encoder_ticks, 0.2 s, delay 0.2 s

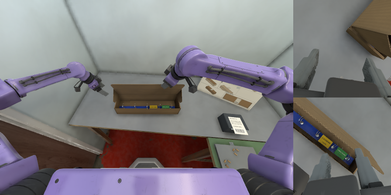R joints 114 49 85 120 -66 -91 48, 497 -108 326, 45 16 -88, 72 -64 26, 45. L joints 120 56 47 91 -43 -64 -21, 580 296 177, 20 -29 -93, -86 -51 -2, 80. Torso joints 778. Base. Head 0 53. Camera 124 0 686, 61 0 -80, 0 -100 0
3343,2605,3015,3408,1299,1017,2593,45,3409,2680,2578,3078,1557,1318,1804,80,778,0,0,2048,2047,2648

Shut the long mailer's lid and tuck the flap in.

3291,2350,3056,3233,1285,1037,2405,45,3175,2390,2712,2639,1755,1142,1463,80,778,0,0,2048,2047,2648
